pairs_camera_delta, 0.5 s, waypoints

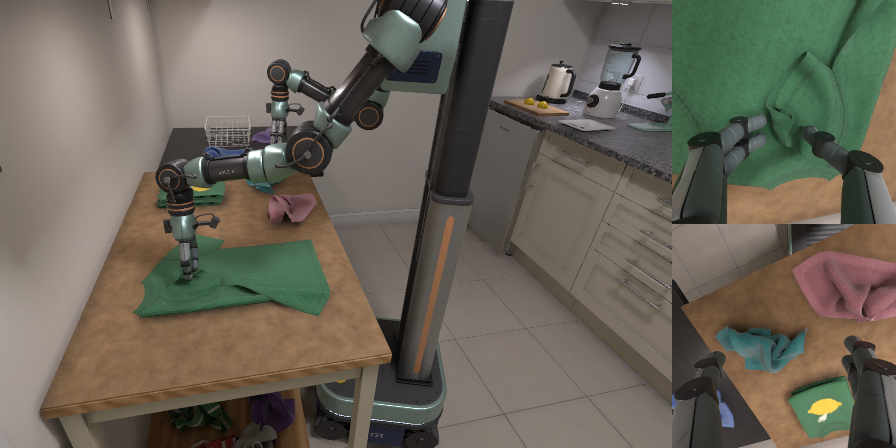R -194 -285 1377, -5 86 50, -9 49 -86, 126, tips 0 -75 146, 12 74 147, -12 74 147. L -361 112 969, 0 94 33, 27 32 -91, 39, tips 0 29 145, 12 -27 146, -12 -27 146. Base. Camera 632, 5 -86 -50

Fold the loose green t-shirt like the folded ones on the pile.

R: position x=+0 y=+0 z=+0 | L: position x=-6 y=-26 z=+25 rotation rx=+7.3 ry=-0.8 rz=+1.6 grip=-1 thumb thumb_x=+0 thumb_y=-1 thumb_z=+0 index index_x=+0 index_y=-1 index_z=+0 middle middle_x=+0 middle_y=-1 middle_z=+0 | base forward=+0 left=+0 turn_left=+0.0
